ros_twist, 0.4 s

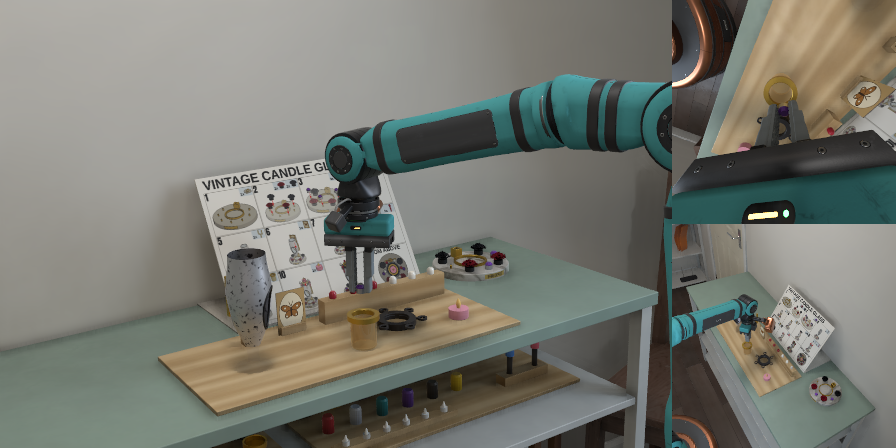R 574 297 917, 0 1 -100, 58 82 1, 15. Camera -759 833 1424, 90 -34 -27, -36 -93 -4

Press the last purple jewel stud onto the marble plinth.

twist: {linear: {x: 0.172, y: -0.207, z: 0.007}, angular: {x: -0.01, y: 0.01, z: -0.12}}
gripper: {position: 0.000}
